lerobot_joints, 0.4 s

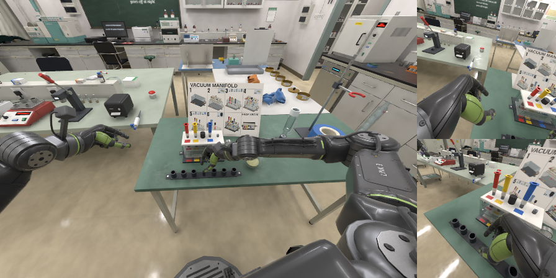R joints 74 62 -93 122 47 -40 83, 450 -128 69, -4 50 -86, 100 7 0, 13, tips 15 27 124, 15 66 126, 6 44 74, -10 40 66, -21 39 59. L joints 54 50 -41 114 58 -62 78, 539 133 214, 14 -71 -69, -98 -20 0, 20, tips 15 -22 125, 15 -72 126, 6 -44 74, -10 -40 66, -21 -39 60. Torso joints 374. Base. Head -19 42. Camera 101 -27 550, 70 -24 -67, -32 -95 0
{"right_j1.pos": 74.2, "right_j2.pos": 62.2, "right_j3.pos": -92.6, "right_j4.pos": 122.5, "right_j5.pos": 47.4, "right_j6.pos": -39.6, "right_j7.pos": 82.7, "right_grip.pos": 13, "right_thumb_x.pos": 14.6, "right_thumb_y.pos": 27.3, "right_thumb_z.pos": 124.1, "right_index_x.pos": 15.5, "right_index_y.pos": 66.2, "right_index_z.pos": 125.6, "right_middle_x.pos": 6.2, "right_middle_y.pos": 43.7, "right_middle_z.pos": 74.1, "right_ring_x.pos": -9.6, "right_ring_y.pos": 40.3, "right_ring_z.pos": 65.8, "right_little_x.pos": -21.3, "right_little_y.pos": 39.0, "right_little_z.pos": 59.4, "left_j1.pos": 53.8, "left_j2.pos": 50.0, "left_j3.pos": -41.4, "left_j4.pos": 113.6, "left_j5.pos": 58.5, "left_j6.pos": -61.7, "left_j7.pos": 78.5, "left_grip.pos": 21, "left_thumb_x.pos": 14.7, "left_thumb_y.pos": -22.4, "left_thumb_z.pos": 124.7, "left_index_x.pos": 15.2, "left_index_y.pos": -71.6, "left_index_z.pos": 125.8, "left_middle_x.pos": 5.9, "left_middle_y.pos": -43.6, "left_middle_z.pos": 73.9, "left_ring_x.pos": -9.6, "left_ring_y.pos": -40.3, "left_ring_z.pos": 65.5, "left_little_x.pos": -20.9, "left_little_y.pos": -38.8, "left_little_z.pos": 59.9, "t1.pos": 374.0, "forward.pos": 0.0, "left.pos": 0.0, "turn_left.pos": 0.0, "pan.pos": -18.9, "tilt.pos": 42.0}

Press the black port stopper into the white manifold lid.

{"right_j1.pos": 74.0, "right_j2.pos": 61.9, "right_j3.pos": -92.6, "right_j4.pos": 122.2, "right_j5.pos": 47.0, "right_j6.pos": -39.7, "right_j7.pos": 82.8, "right_grip.pos": 13, "right_thumb_x.pos": 14.6, "right_thumb_y.pos": 27.1, "right_thumb_z.pos": 124.1, "right_index_x.pos": 15.3, "right_index_y.pos": 66.5, "right_index_z.pos": 125.6, "right_middle_x.pos": 6.0, "right_middle_y.pos": 43.6, "right_middle_z.pos": 73.9, "right_ring_x.pos": -9.6, "right_ring_y.pos": 40.5, "right_ring_z.pos": 65.8, "right_little_x.pos": -21.2, "right_little_y.pos": 39.0, "right_little_z.pos": 59.6, "left_j1.pos": 51.0, "left_j2.pos": 53.0, "left_j3.pos": -40.6, "left_j4.pos": 116.0, "left_j5.pos": 56.2, "left_j6.pos": -61.2, "left_j7.pos": 81.3, "left_grip.pos": 21, "left_thumb_x.pos": 14.7, "left_thumb_y.pos": -22.4, "left_thumb_z.pos": 123.9, "left_index_x.pos": 14.4, "left_index_y.pos": -71.8, "left_index_z.pos": 125.0, "left_middle_x.pos": 5.9, "left_middle_y.pos": -43.9, "left_middle_z.pos": 74.1, "left_ring_x.pos": -9.7, "left_ring_y.pos": -40.4, "left_ring_z.pos": 65.0, "left_little_x.pos": -20.6, "left_little_y.pos": -38.8, "left_little_z.pos": 59.9, "t1.pos": 374.0, "forward.pos": -0.1, "left.pos": -0.1, "turn_left.pos": 0.0, "pan.pos": -18.8, "tilt.pos": 42.0}
